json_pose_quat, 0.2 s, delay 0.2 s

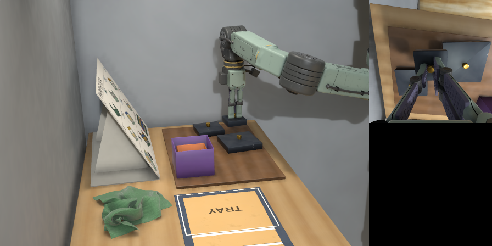R 658 -159 90, 0 0 -100, -21 98 0, 12. Base. Camera 835 1383 620, -1 -94 -34, -100 2 -4
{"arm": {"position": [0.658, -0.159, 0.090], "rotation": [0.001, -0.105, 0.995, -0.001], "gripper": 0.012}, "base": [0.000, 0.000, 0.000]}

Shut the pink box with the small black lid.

{"arm": {"position": [0.710, -0.075, 0.125], "rotation": [-0.001, -0.086, 0.996, 0.000], "gripper": 0.006}}
